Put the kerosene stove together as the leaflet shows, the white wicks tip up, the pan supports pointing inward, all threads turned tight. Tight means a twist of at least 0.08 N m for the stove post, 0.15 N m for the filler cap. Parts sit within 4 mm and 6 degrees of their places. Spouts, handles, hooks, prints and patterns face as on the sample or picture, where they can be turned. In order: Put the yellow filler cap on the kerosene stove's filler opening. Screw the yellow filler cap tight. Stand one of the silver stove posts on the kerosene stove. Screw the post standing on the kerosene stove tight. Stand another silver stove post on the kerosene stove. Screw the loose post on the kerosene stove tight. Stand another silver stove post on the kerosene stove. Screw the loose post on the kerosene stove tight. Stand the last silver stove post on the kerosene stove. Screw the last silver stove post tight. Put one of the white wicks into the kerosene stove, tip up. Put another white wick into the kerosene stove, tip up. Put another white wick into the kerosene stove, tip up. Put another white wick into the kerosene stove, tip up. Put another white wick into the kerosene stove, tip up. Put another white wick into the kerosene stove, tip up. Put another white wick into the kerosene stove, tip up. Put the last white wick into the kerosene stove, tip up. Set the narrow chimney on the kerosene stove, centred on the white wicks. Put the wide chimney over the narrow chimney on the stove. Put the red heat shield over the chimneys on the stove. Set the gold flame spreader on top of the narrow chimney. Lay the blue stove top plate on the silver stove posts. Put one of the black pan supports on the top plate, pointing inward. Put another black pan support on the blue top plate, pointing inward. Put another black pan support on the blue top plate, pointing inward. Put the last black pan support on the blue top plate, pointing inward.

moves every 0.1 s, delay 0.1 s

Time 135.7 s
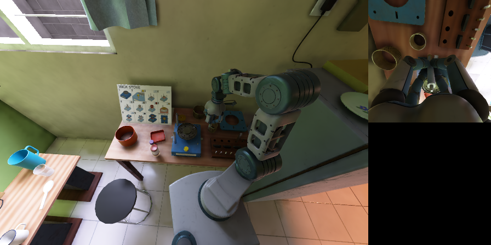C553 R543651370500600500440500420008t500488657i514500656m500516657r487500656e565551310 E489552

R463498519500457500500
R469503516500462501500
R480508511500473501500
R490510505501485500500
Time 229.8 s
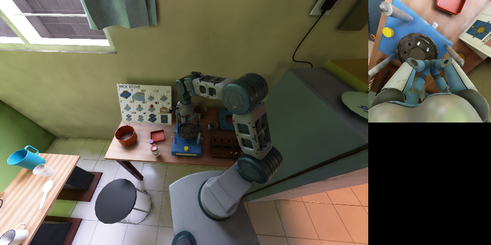C553 R505656371500600500523500597000t500493657i509500657m500511657r491500657e547561321 E489552

R501513500i479503486r521503487
R501514499i479503486r521503487
R500515500i479503486m501475484r521503487
R500515500i479503486r521503487
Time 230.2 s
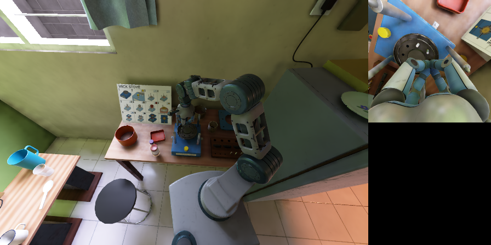C553 R505661371500600500523500597000t500493657i509500657m500511657r491500657e546562322 E489552

R500514500i479503486r521503486
R500511500i479503486r521503487
Ri479503486r521503487
Ri479503486r521503487
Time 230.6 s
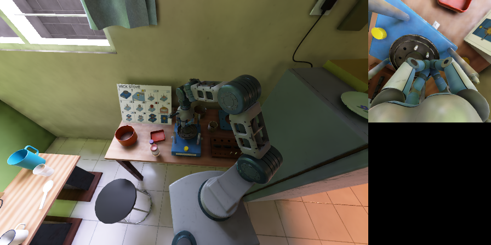C553 R505665371500600500523500597000t500492657i509500657m500511657r491500657e545564323 E489552

Ri479503486r521503487
Ri479503486r521503487
Rt500510494i483503490m500481489r516503490
R500504500t500504498i494501497m500494497r505501497
R500503500t500499500i501500500m500501500r499500500
R500502500t500497500i503500500m500503500r497500500
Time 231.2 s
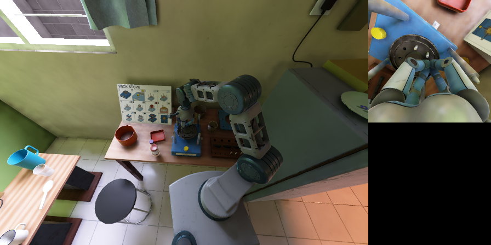C553 R505665371500600500523500597001t500491658i510500657m500511657r490500658e545564323 E489552

R501499500t500495500i505500500m500505500r495500500
R501490500t500488499i511500499m500513500r489500499
R501480500500501500500t500487500i511500500r491500500
R505470497500503500500t500492500i506500500m500505501r494500500
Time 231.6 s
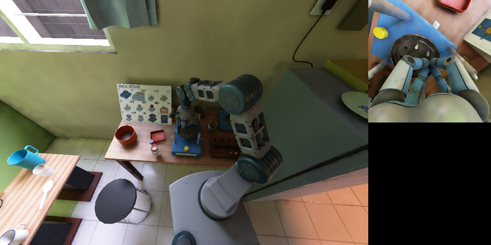C553 R505662371500600500523500597017t500483657i517500657m500519657r483500657e545563322 E489552

R512465493500506500500t500499500
R523468486500508500500
R532475480500508500500i499500500m500498500
R540485475500509500500
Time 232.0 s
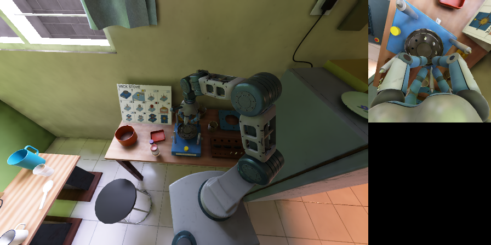C553 R512649367500600500532500595023t500479657i521500657m500521658r479500657e552557316 E489552

R544492472499509500500
R546499471499510500500
R546503472499510500500r501500500
R546506472500510499500
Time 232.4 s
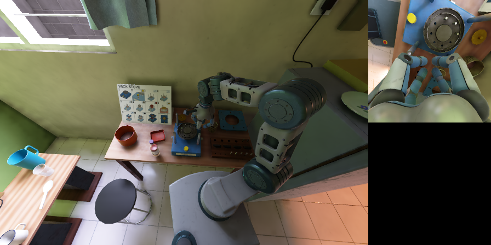C553 R531647355500600500545500590022t500479657i520500657m500520658r479500657e565552301 E489552

R546508472500509499500
R545510472499509500500
R545512472499510500500
R544516473499510500500
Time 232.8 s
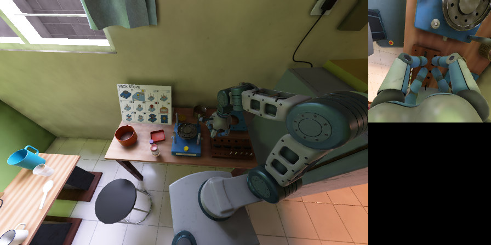C553 R550650344500600500557500582022t500479657i520500657m500520658r480500657e574549287 E489552

R543519473500510500500
R541524475500509499500
R537529477500509499500e502504492
R527532484500508500500
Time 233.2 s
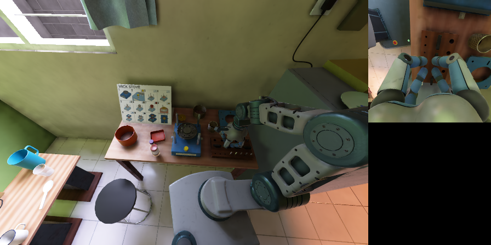C553 R568659333500600500568500574022t500479657i520500657m500520658r480500657e578549278 E489552

R517531489500507500500
R509525495500505499500
R504517498500503499500
R501508499
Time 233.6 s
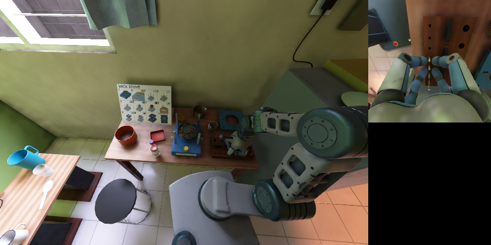C553 R575671329500600500574500567022t500479657i520500657m500520658r480500657e578551281 E489552

hold
hold
hold
R499505500t500504500i496500500m500495500r505500500
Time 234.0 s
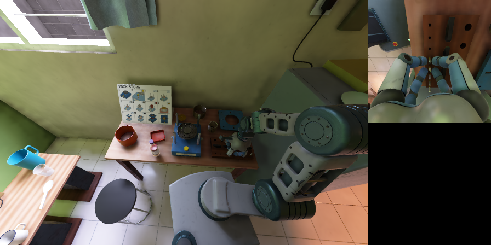C553 R575673329500600500574500567022t500479657i520500657m500520658r480500657e578552283 E489552

R499510500
R500511501t500504500i495500500m500495500r505500500
R500508501t500504500i495500500m500495500r505500500
R500505500t500504500i495500500m500495500r505500500
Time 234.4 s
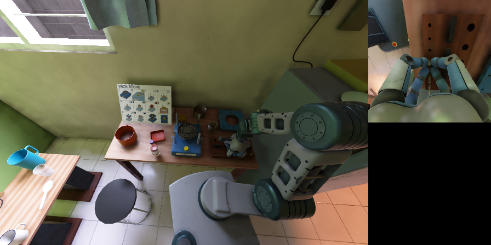C553 R575676329500600500574500567013t500483657i516500657m500516658r485500657e578552286 E489552

Rt500504500i495500500m500495500r505500500e499503498
Rt500504500i495500500m500494500r505500500
Rt500504500i495500500m500494500r506500500
Rt500505500i494500500m500494499r506500499
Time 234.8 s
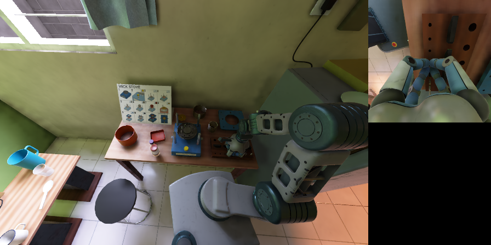C553 R575677329500600500574500567004t500488658i512500658m500511658r489500658e578553287 E489552

Rt500503498i495500497m500494497r505500497
R500499500t500508495i486500491m500486491r514500491
R500498500t500513491i479500485m500478485r522500485
R500491500t500514491i477500485m500476484r523500484
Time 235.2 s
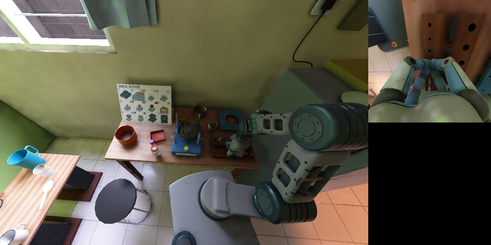C553 R575677329500600500574500567001t500489657i510500658m500509658r490500658e578553286 E489552

R499484500t500513492m500477485r523500485
R497476502500502500500i478500486
R493472506500504500500r522500486
R484471514500507500500
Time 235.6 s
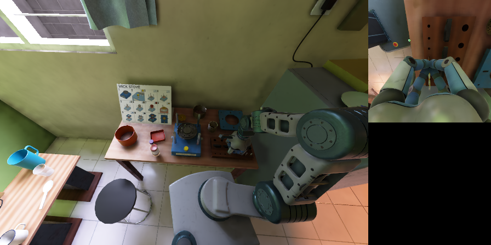C553 R574669329500600500576499565000t500490656i510500657m500509658r491500657e578551281 E489552

R475474523499509500500
R467478530499510500500
R463482532500510501500
R460484531500510501500
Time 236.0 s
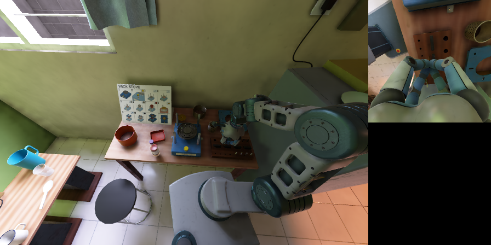C553 R563658339501600500583500555000t500490656i510500657m500509658r491500657e576550282 E489552

R458484530500511500500
R456484526500511500500
R453484521500511500500
R451484514500511500500
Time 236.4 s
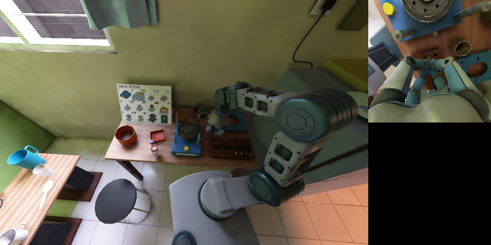C553 R545652351500600500591500541000t500490656i510500657m500509658r491500657e571551292 E489552

R450484510500511500500e482505514
R449484504501510501500
R450485500501510501500
R451490499500510500500
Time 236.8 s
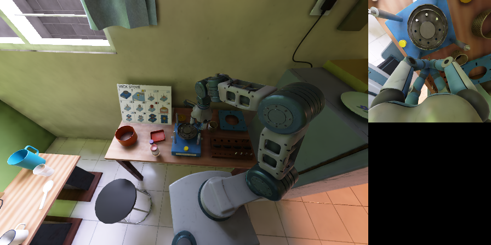C553 R523645354500600500596500527000t500490656i510500657m500509658r491500657e564553299 E489552

R455497499500510500500
R465507498500508501500
R476515498500506501500
R488517499500504500500
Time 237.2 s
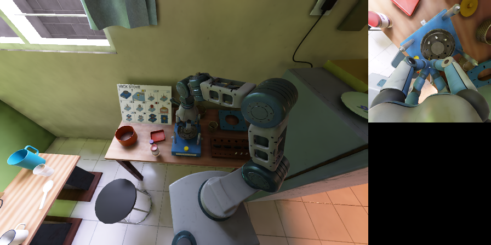C553 R506645353500600500599500514000t500490656i510500657m500509658r491500657e555555305 E489552

R495515500500503500500
R499510500
R500505500
R500503500
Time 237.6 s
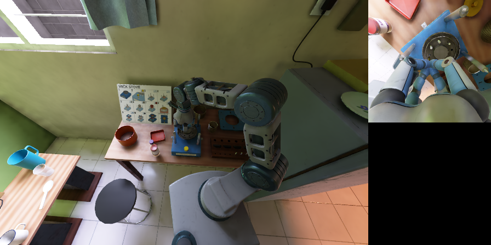C553 R504651353500600500600500510000t500490656i510500657m500509658r491500657e552557307 E489552

hold
hold
hold
R502504500
R503509500
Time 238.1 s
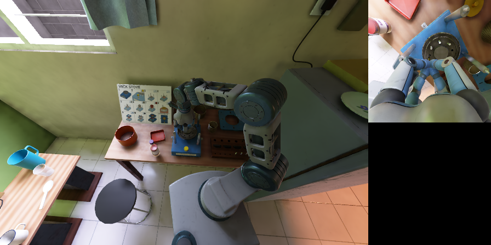C553 R504651353500600500599500510000t500490656i510500657m500509658r491500657e552557307 E489552

R503512500
R501512500
R500512500
R499512500
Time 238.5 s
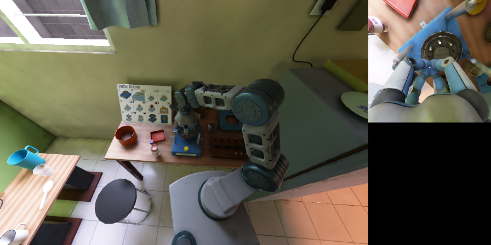C553 R505656353500600500599500510000t500490656i510500657m500509658r491500657e551558308 E489552

R499512500
R499514500
R500514500
R500514500
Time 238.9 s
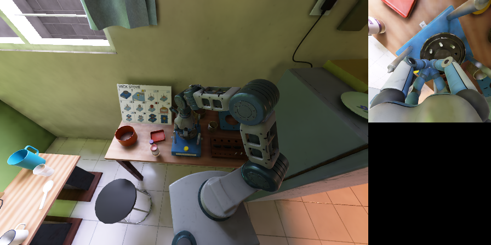C553 R504661353500600500599500510000t500490656i510500657m500509658r491500657e549559310 E489552

R499514500
R499513500e496507502
R500509500
hold
